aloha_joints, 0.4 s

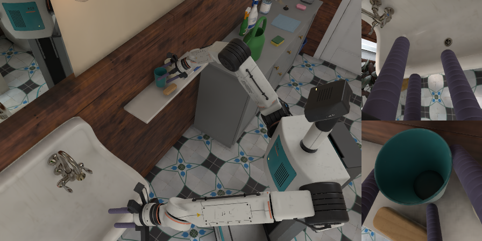R joints 144 14 -57 107 118 -56 48, 553 -691 1071, 75 -17 -64, 12 -92 38, 83. L joints 157 11 11 92 21 -12 114, 808 161 1270, 80 -28 -53, -55 -70 -45, 46. Torso joints 745. Camera 699 531 2243, -13 -60 -79, -99 16 5
[2.733, 0.192, 0.200, 1.612, 0.368, -0.212, 1.986, 0.39, 2.518, 0.243, -1.000, 1.867, 2.053, -0.985, 0.834, 0.72, 0.745]

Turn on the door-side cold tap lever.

[2.732, 0.190, 0.200, 1.611, 0.368, -0.212, 1.986, 0.39, 2.560, 0.189, -1.038, 1.885, 1.995, -1.005, 0.912, 0.64, 0.745]
